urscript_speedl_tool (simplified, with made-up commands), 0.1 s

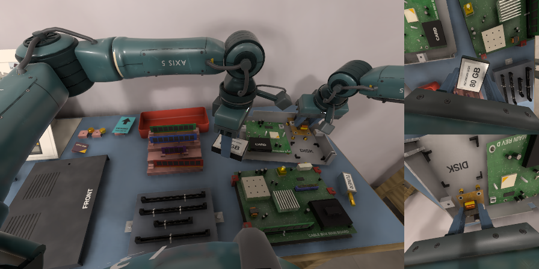R 321 379 450, 4 92 40, -100 0 10, 29. L 69 324 308, 1 100 -1, -45 0 -90, 55. Base. Camera 436, 0 69 72, 100 0 0

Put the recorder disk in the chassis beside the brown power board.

right: speedl(in_tool([0.008, 0.011, 0.014, 0.07, -0.09, -0.03]), a=5)
right: rq_move(211)
left: speedl(in_tool([0.000, 0.000, 0.000, 0.00, 0.00, 0.00]), a=5)
left: rq_move(150)
set_base([0.000, 0.000, 0.00])
